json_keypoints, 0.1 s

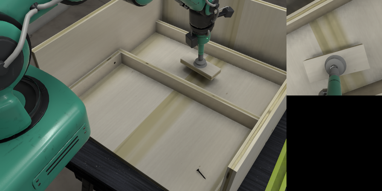R 677 -84 65, 24 0 -97, -46 -88 -11, 0. Camera -93 -325 737, 59 36 -72, 50 -86 -1
{"arm": {"points": [648.2, -84.1, 181.1, 681.2, -75.6, 65.6, 671.9, -93.2, 63.4]}}

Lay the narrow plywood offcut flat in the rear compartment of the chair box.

{"arm": {"points": [658.7, -90.7, 156.9, 692.4, -81.4, 41.7, 683.3, -99.0, 39.3]}}
